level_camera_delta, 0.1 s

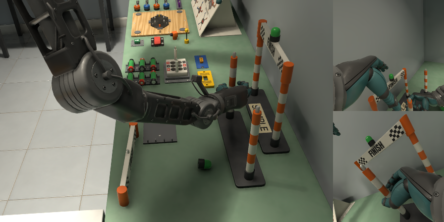R 168 622 924, 7 32 94, 100 -4 -7, 30, tips 16 24 124, 21 69 125, 7 69 125, -10 40 63. L 181 376 1005, 5 85 -53, -83 33 45, 96, tips 15 12 123, 21 -106 124, 4 -106 125, -13 -107 122. Camera 757, -3 61 79, 100 5 0

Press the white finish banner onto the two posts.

R500497491500500500510t500495500i502505500m500505500r500500503 L500501500
